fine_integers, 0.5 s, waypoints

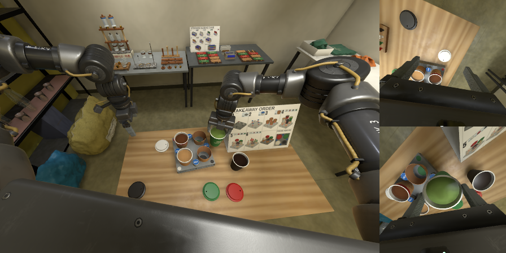R 523 -78 231, -1 0 -100, -16 -99 0, 89. L 451 330 313, 0 0 -100, 93 36 0, 108. Base. Camera 125 12 779, 60 9 -80, 15 -99 0
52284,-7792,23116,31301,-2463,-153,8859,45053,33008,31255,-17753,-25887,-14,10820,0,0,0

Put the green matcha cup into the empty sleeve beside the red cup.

56927,1951,21668,31331,-2259,-15,7865,45005,33008,31172,-17760,-25892,-18,10820,0,-1,-3
